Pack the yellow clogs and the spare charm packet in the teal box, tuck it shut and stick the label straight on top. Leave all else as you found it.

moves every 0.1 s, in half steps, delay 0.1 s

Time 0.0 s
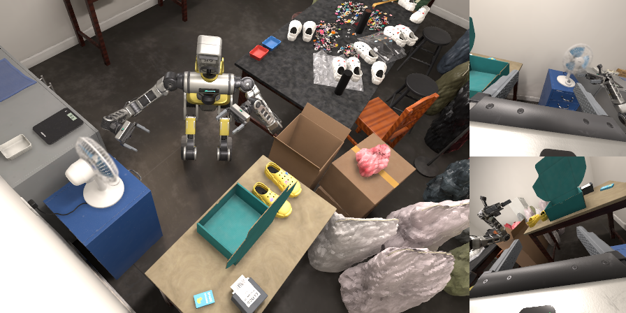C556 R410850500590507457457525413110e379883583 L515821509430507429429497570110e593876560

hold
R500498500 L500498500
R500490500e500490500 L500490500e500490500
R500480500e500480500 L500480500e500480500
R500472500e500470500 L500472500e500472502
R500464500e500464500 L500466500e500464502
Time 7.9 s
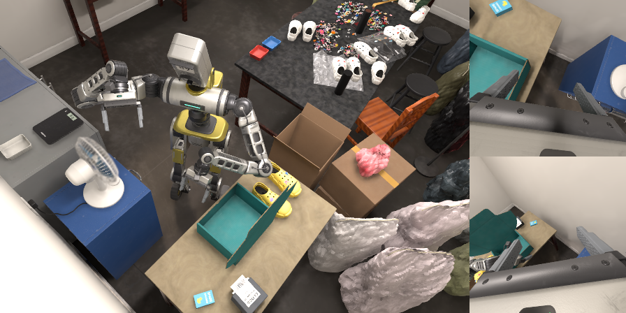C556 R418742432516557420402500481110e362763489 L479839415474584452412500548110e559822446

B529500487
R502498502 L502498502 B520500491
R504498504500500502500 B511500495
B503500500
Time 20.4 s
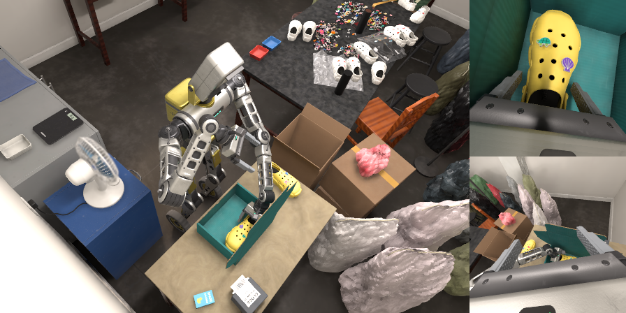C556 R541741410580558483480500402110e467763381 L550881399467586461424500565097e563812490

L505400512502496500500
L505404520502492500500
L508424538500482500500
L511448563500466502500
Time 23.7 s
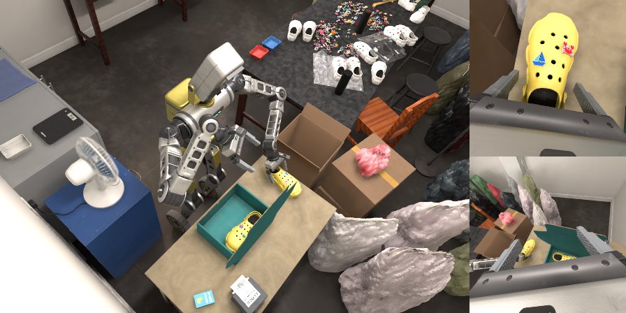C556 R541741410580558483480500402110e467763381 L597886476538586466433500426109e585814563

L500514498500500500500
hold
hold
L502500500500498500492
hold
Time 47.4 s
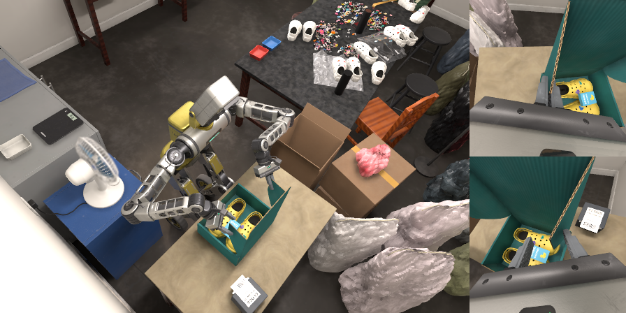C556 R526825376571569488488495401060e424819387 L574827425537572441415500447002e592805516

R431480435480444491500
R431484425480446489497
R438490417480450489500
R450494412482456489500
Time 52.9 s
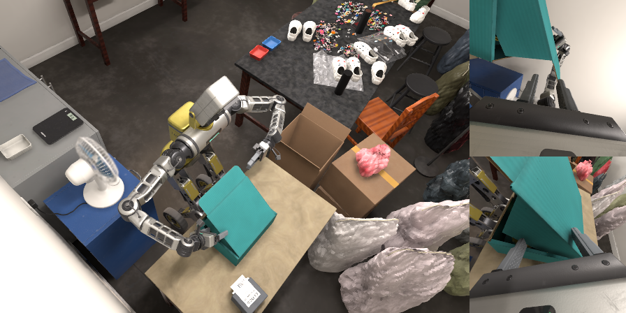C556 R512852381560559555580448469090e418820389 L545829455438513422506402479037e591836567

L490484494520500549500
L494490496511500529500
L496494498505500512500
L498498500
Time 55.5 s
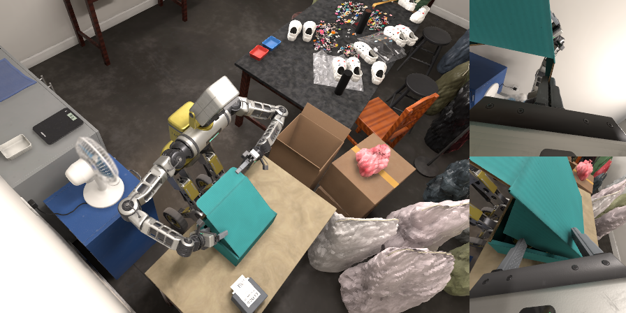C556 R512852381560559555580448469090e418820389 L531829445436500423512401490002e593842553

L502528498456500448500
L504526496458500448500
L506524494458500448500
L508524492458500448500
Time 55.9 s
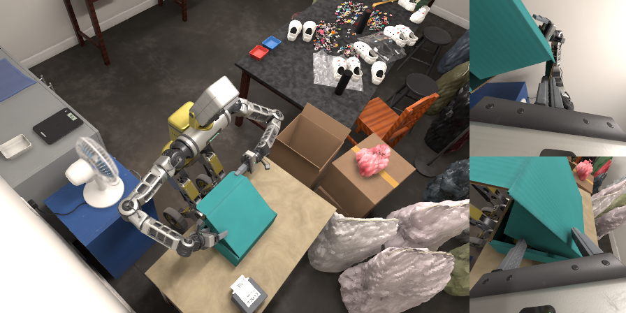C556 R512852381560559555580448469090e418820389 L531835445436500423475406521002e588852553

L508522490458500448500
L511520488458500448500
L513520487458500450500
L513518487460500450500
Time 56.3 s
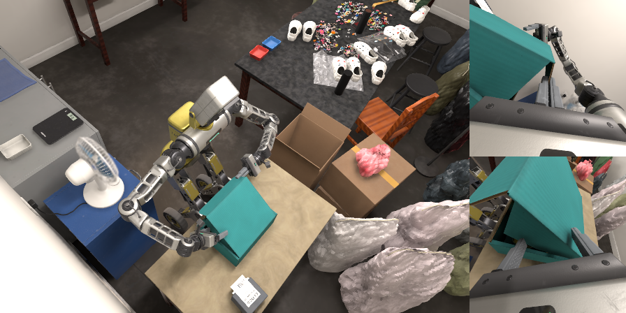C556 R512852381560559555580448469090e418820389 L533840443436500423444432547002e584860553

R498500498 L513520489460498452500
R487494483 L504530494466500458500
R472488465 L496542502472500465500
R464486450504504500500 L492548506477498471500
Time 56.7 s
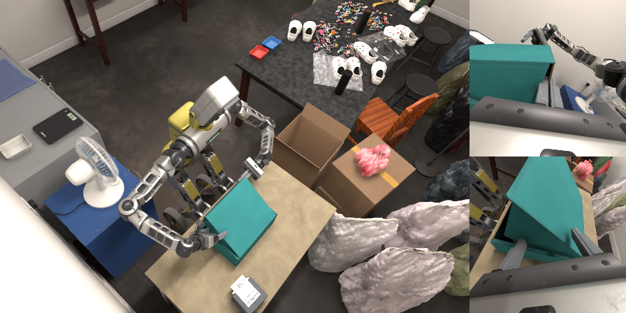C556 R511851380560559555580448469090e418820390 L536845441435500424427470562002e579867551

R465488442508508502492 L492550506479498475500
R481494443514516507500 L494546506483500477500
R498502448522524511486 L494540504485500481500
R508506452527528513500 L496530502489500485500
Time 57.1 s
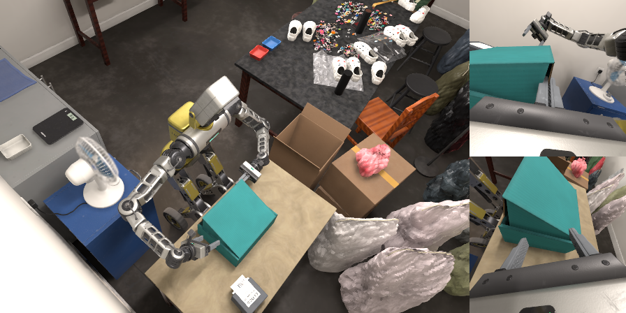C556 R504849368562557554578452460082e419821389 L534856442436500423424492564002e572873554

R512510454529530513492 L498518502492500490510
R514510455529532513500 L498508502494500494506
R514510455531534515493 L498504502498498496503
R514510453531532515500 L496502502
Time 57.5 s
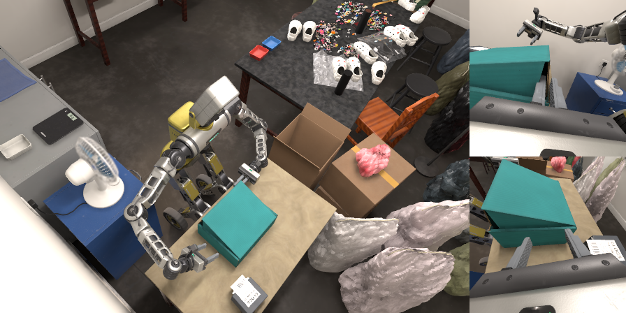C556 R506850357569551551570472434066e425827386 L533860443436500423423501564006e569875556

R514512453529532513493 L500500506
R516512455529532513500 L513500519
R514512457529532513495 L527496531502500498497
R514512461532532511500e518504497 L533474533512494493500
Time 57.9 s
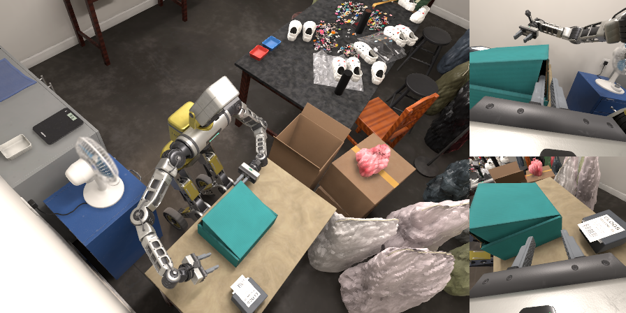C556 R509853347576547545553497415052e432831384 L534860445436501423423502564012e569874558

R512514466532532507500e510502496 L529452527525488485491
R509514474528526505500 L520444511531484481500
R507514480524522503500 L508446494533482481500
R509512480522522503495 L503448484535482484500
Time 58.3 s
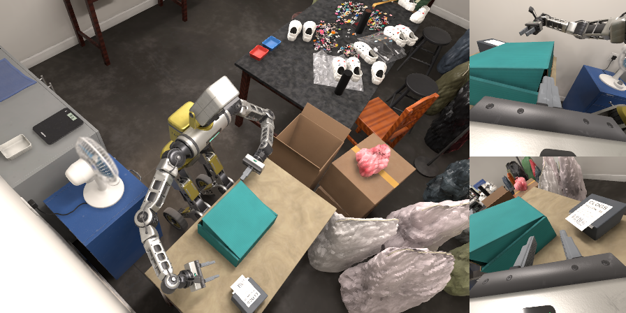C556 R512856339582543538532521408047e435832383 L540852450444519420418500558000e581860563

R509514478524524503500 L494462462539476484500e545454398
R509516476528526503497 L485478437543470482500e533460347
R509520474532528503500 L476490417547466482500
R509520474534530506497 L468500404547464484500
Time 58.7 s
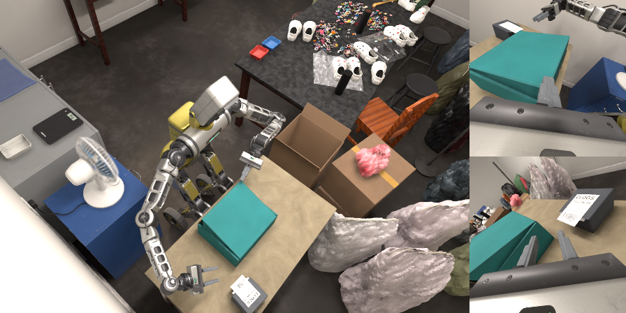C556 R514860334588537529511543410039e436834384 L538843439466554423408498539000e592844530

R509520472534530506500 L468512418541468486500
R509520472534530504497 L473524443531476489500
R511518474534532504500 L481534471518486493500
R511520474532530505500 L486544493
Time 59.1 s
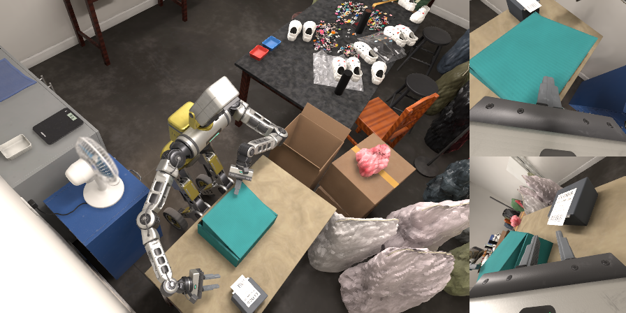C556 R516864329592534519493562422033e436836384 L532846424486574435402500520000e586834507

R507516478526524505500 L490548506502498500500
R505512484518518503500 L490550508
R502506492510510500500 L492548506
L494544504
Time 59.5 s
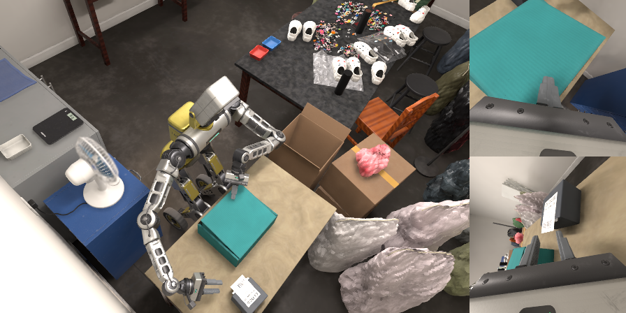C556 R517867324594534508477576439033e436837384 L529856424489577437401500517000e584838505

L490534504
R500500500 L486524503
L484516503
L484514503
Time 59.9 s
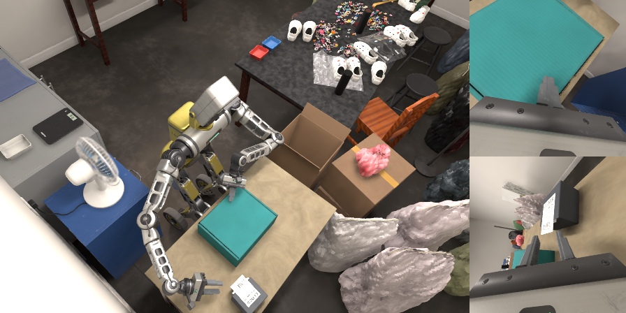C556 R518867324594534507477577441033e436837384 L527864425489577437401500517000e583843506

L486510503
L490506502
L494494500
L498478500
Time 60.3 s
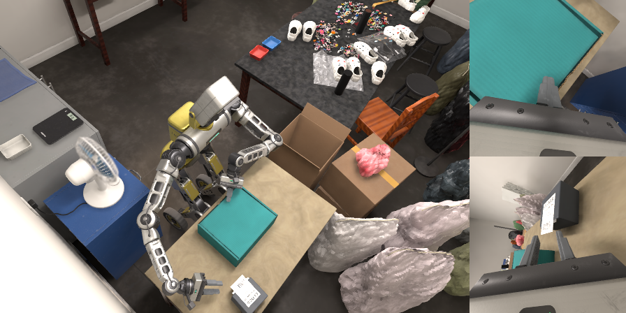C556 R518867324594534507477577441033e436837384 L524865426489577437401500517000e582844506

L514466495498502500500
L537462486
L557466477498504500500
L571470469498506502500
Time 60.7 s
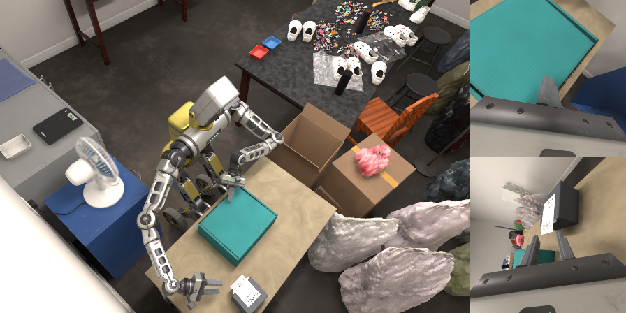C556 R518867324594534507477577441033e436837384 L527859424489576437402500518000e584841506

L578474467498506502500
L578476467498506500500
L571476469498506500500
L563478473498504500500
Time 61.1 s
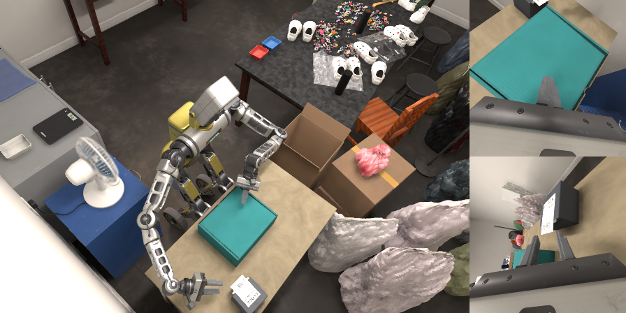C556 R518867324594534507477577441033e436837384 L544853417485576436403500523000e587837510

L549484480498504500500
L531490487498502500500
L514494495
L504498498
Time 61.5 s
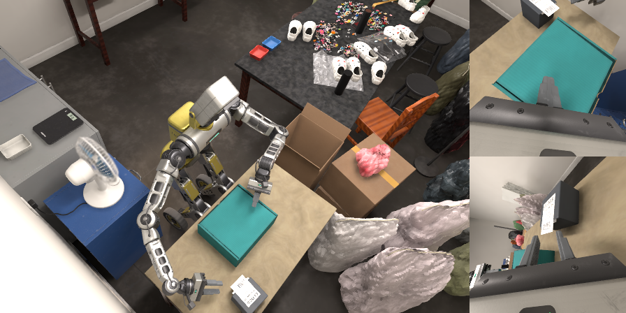C556 R518867324594534507477577441033e436837384 L555850412483575436403500526000e588834511

hold
hold
hold
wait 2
R506506502512502497497
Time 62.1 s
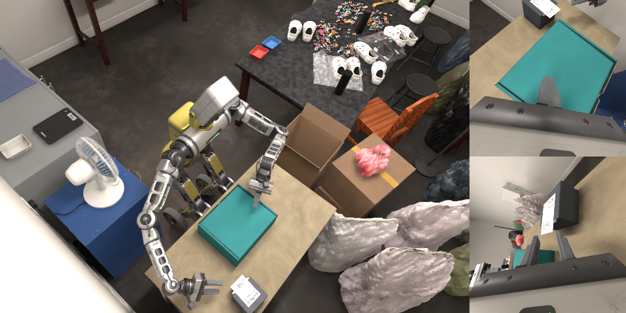C556 R518867324594534507477577441033e436837384 L555849412483575436403500525000e589834511

R514514507526506491500
R520520511539508486500
R521522513547508482500
R524522511549510482500
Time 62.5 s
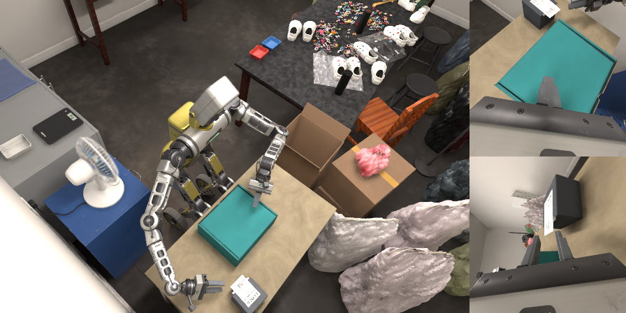C556 R521870325597524509482590461030e439840385 L555849412483575436403500525000e589834511

R526522511549510482500
R528520509541508484497
R530518507531506489500
R534510506518504495500
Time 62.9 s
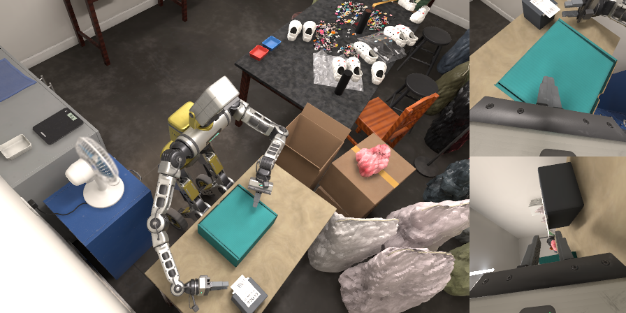C556 R527875328599508509493600494027e445848386 L555849412483575436403500525000e589834511

R534504504
R528502503502500500500
R518502501500500500487
R508500500
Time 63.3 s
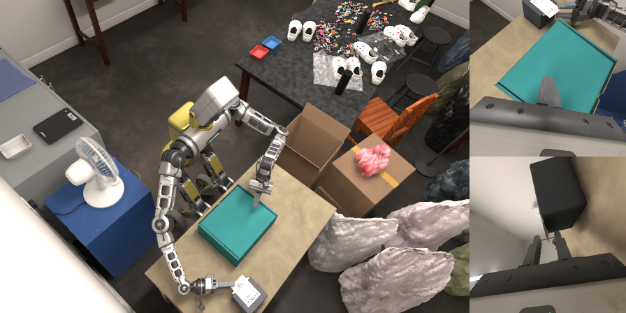C556 R533876328600506508494600500015e450850386 L555849412483575436403500525000e589834511

R502500500500500500486
hold
hold
hold
R500490500506500506500
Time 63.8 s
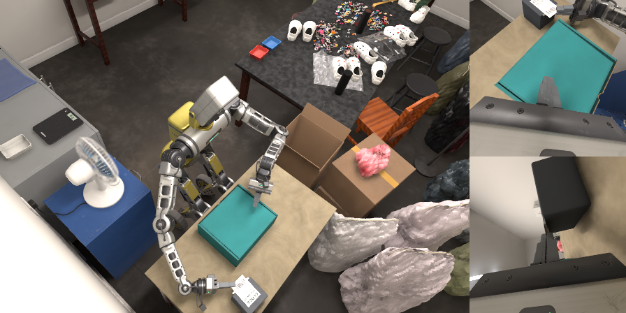C556 R534875328600505508495600500000e451850386 L555849412483575436403500526000e589834511

R500472498514500511500
R502446496519500515500
R502430498523500519500
R502418504527496525500
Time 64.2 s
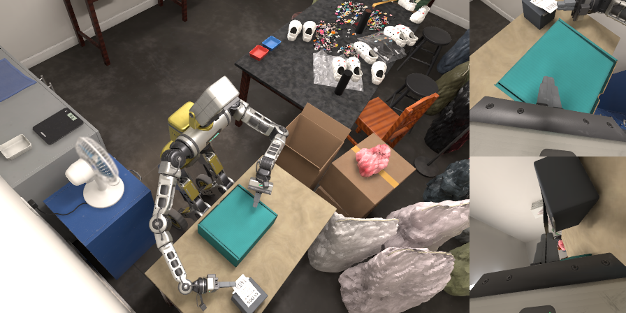C556 R534869328599511509488599509000e447845385 L555849412483575436403500525000e589834511

R502412510531492531500
R501414520533492533500
R501422532531492531500
R502442554525494527500
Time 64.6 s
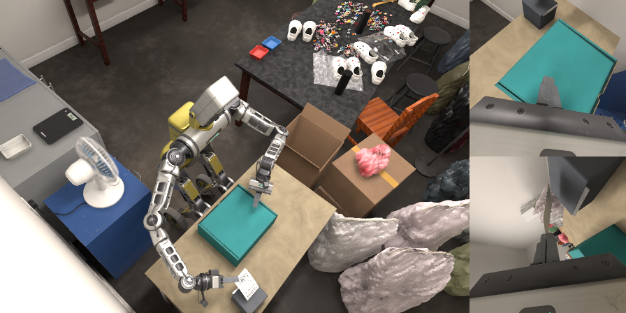C556 R535851330594529517467590529000e444832381 L555849412483575436403500525000e589834511

R503462574519496523500
R504480592515498517500
R507490604513500513500
R507494608513500513500
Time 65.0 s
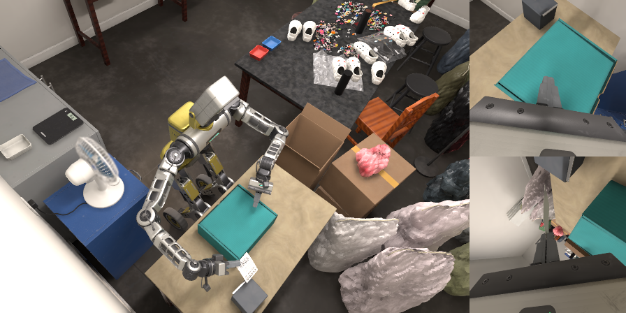C556 R536841349587543526450576542000e433824383 L555849412483575436403500526000e588834511

R507494608511500513500
R507494608511498513500
R505494610511498513500
R505494610511500513500
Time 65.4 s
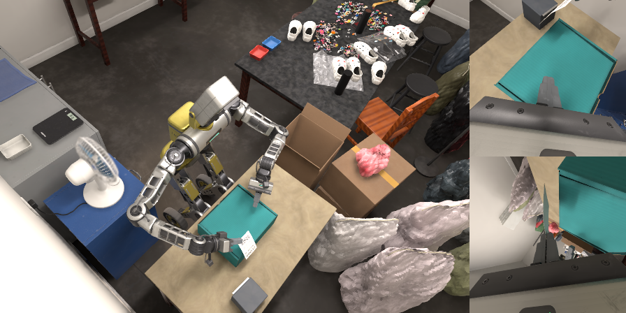C556 R537840370583548529444568548000e427822385 L555849412483575436403500526000e588834511

R503498604511500513500
R496508588510498510500
R485520567506498506500
R474534549
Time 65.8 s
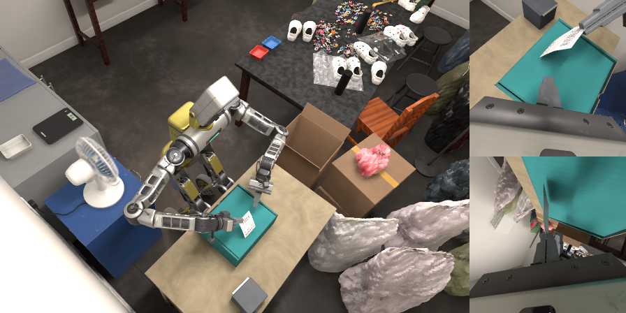C556 R538840392578552533439559553000e424820386 L555849412483575436403500526000e589834511

R468542535502500502500
R469542527
R471542523
R477546519
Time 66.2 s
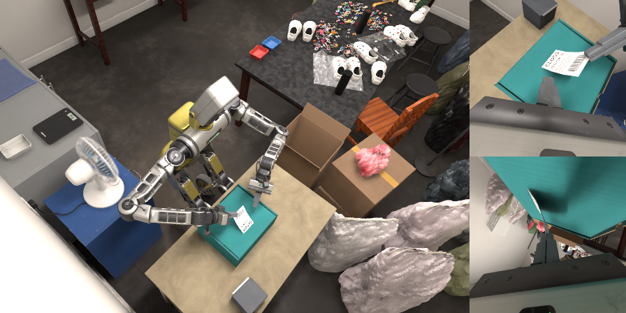C556 R531850402578553534438557554000e416818391 L555849412483575436403500526000e589834511

R483546513
R490536508
R496526504
R498512502
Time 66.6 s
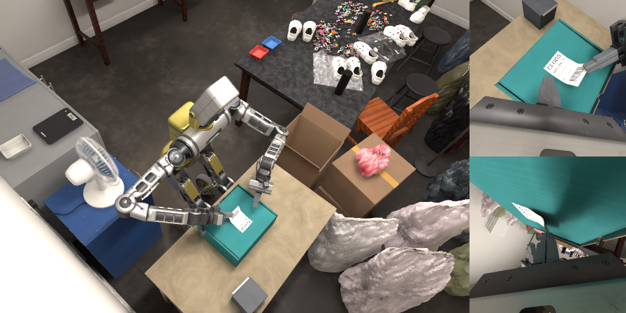C556 R528858404578553534438557554000e414817392 L555849412483575436403500525000e589834511

R498504502
hold
hold
hold
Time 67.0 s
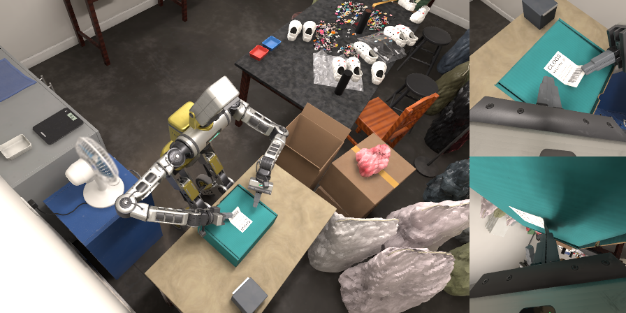C556 R528859404578553534438557554000e414818392 L555849412483575436403500525000e589834511

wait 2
L489512483500504500500
L478526463500506500500
L468538447500508500500
L465542440500510500500
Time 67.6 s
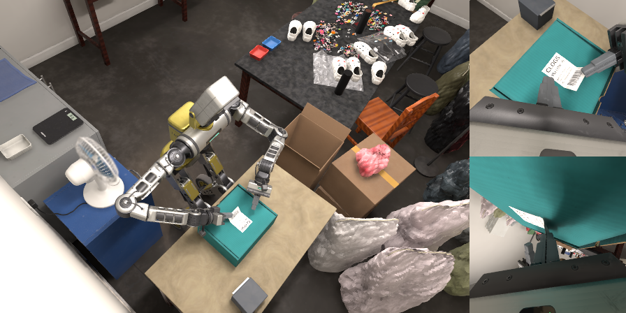C556 R528859404578553534438557554000e414818392 L553852408481575436404500528000e587835507

L466542444498510500500
L472540455498508500500
L483532473
L492524490500502500500
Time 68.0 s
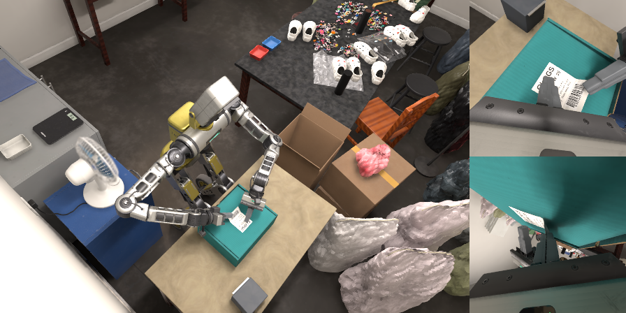C556 R528859404578553534438557554000e414818392 L546861396477574437406500535000e579838498

L498516498
L500512500
hold
hold
